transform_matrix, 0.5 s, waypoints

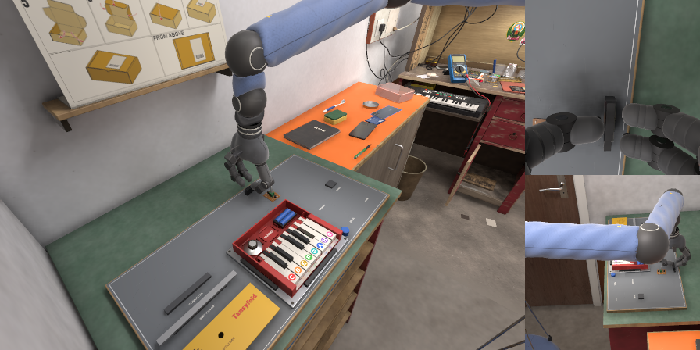R 855 -258 39, 9 -4 -100, 91 -41 10, 14, tips 0 -19 159, 15 18 160, -15 18 161. Camera 629 293 524, 25 -75 -60, -96 -29 -4
matrix: 0.415 0.905 0.088 0.855 0.910 -0.413 -0.044 -0.258 -0.003 0.098 -0.995 0.039; gripper: 0.014; thumb: 0.000 -0.019 0.159; index: 0.015 0.018 0.160; middle: -0.015 0.018 0.161

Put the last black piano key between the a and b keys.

matrix: 0.415 0.906 0.089 0.854 0.910 -0.413 -0.043 -0.257 -0.002 0.099 -0.995 0.032; index: 0.015 0.017 0.160
